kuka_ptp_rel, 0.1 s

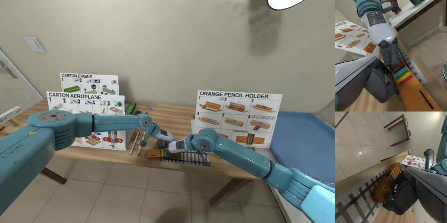R joints 49 30 -65 104 54 -52 -44, 469 -19 34, 42 5 -90, -11 99 0, 7, tips 17 31 106, 18 63 107, 6 44 75. L joints 83 23 -107 77 111 -36 -40, 488 25 11, -9 -1 -100, -16 99 0, 0, tips 18 -36 106, 19 -53 108, 6 -45 63. Torso joints 287. Base. Head 3 41. Camera 160 4 570, 75 4 -66, 5 -100 0

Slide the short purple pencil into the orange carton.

R: GRIP(8.4)
L: SET_thumb({thumb_x -0.2, thumb_y 1.2, thumb_z 0.1})
L: SET_index({index_x 0.0, index_y -1.1, index_z 0.2})
